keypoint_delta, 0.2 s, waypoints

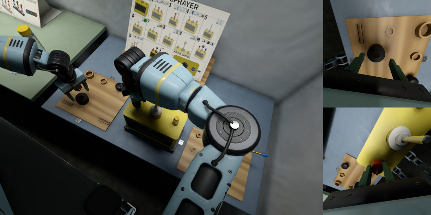R -64 566 326, -1 100 0, 35 0 -94, 31. L -355 705 440, 0 100 -1, 65 1 76, 71. Base. Camera 769, 5 88 47, 100 -6 0

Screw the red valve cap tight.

R499500500545500507460499491 L500499500 B500499500
